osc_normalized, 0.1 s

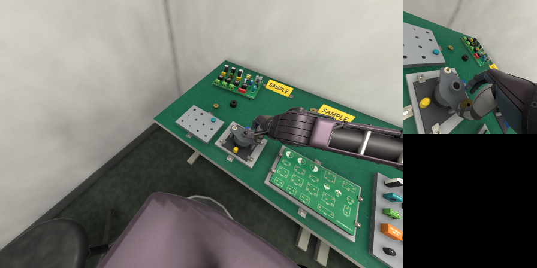R 430 -3 849, 0 0 -100, 92 40 0, 38, tips 11 11 105, 20 62 105, 5 62 105, -8 34 55, -18 33 50. Base. Camera 111 33 1253, 47 28 -84, 51 -86 0

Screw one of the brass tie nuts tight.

[0.026, 0.011, 0.000, 0.000, 0.000, 0.000, 0.41, 0.003, 0.009, -0.002, 0.000, 0.000, 0.000, 0.000, 0.000, 0.000, 0.000, 0.000, 0.000, 0.000, 0.000, 0.000, 0.000, 0.000, 0.000]
